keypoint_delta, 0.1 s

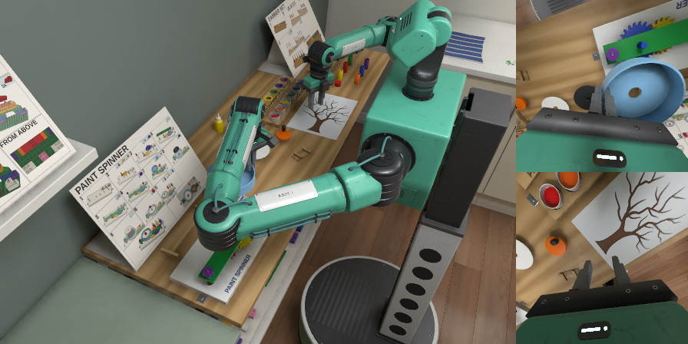R 214 928 1373, -1 100 0, 81 1 59, 38. L -29 897 990, 0 100 0, -80 0 -61, 4. Base. Camera 1050, 0 68 73, 100 0 0

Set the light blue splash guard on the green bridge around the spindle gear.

R500500500 L490500446505500500495500498 B500500500
